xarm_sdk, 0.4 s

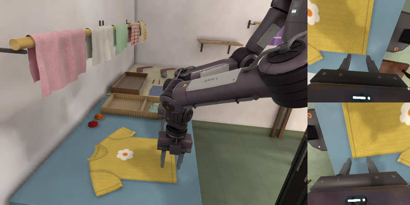R 492 -95 68, 0 -1 -100, 100 7 0, 46. L 464 138 72, 4 0 -100, -99 -12 -4, 46. Base. Camera 462 692 547, 12 -91 -40, -99 -16 6
right.set_servo_cartesian([491.8, -95.1, 68.1, -179.8, 0.4, 93.9])
right.set_gripper_position(352)
left.set_servo_cartesian([463.8, 138.4, 71.8, -177.8, -0.3, -83.1])
left.set_gripper_position(355)
base.move(0.0, 0.0, 0.0)

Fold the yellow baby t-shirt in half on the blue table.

right.set_servo_cartesian([491.7, -95.6, 42.7, -180.1, 0.0, 97.1])
left.set_servo_cartesian([462.8, 138.4, 42.8, -179.8, 0.1, -83.1])
